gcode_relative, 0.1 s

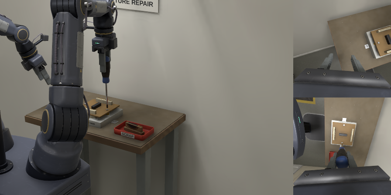R 474 -47 214, 0 0 -100, 98 19 0, 29. L 462 245 119, 39 -16 -91, -37 -93 0, 58. Base. Camera -914 -1062 769, 80 48 -37, 52 -86 0

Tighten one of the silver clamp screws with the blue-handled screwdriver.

T1 G91 G1 X-0.5 Y-0.2 Z0.3 A0.0 B0.0 C11.2 S0.0
